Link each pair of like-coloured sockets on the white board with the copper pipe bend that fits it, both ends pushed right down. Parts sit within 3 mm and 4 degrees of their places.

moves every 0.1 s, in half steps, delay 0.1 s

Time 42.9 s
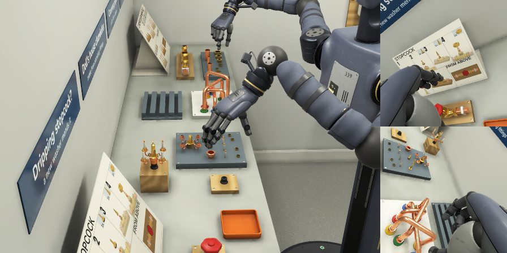C529 R535669732495600494442492419032t515514624i515580625m506544574r490540566l478539559e620628727 L524653509500600500594500535096t515512623i521394624m504394625r487393622l472396602e604639472

hold
hold
hold
hold
hold
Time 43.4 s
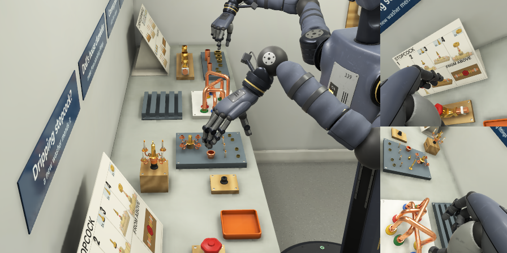C529 R535670732495600494442493419032t515514624i515580625m506544574r490540566l478539559e620628727 L524653509500600500594500535096t515512623i521394624m504394625r487393622l472396602e604639472

hold
hold
hold
hold
hold
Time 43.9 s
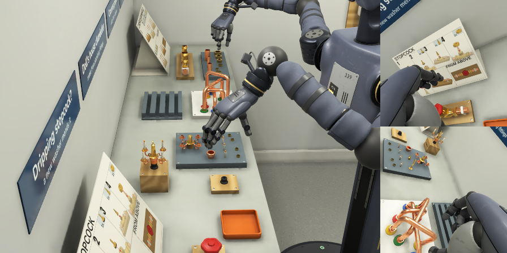C529 R534670732495600494442493419032t515514624i515580625m506544574r490540566l478539559e620628727 L524653509500600500594500535096t515512623i521394624m504394625r487393622l472396602e604639472

done
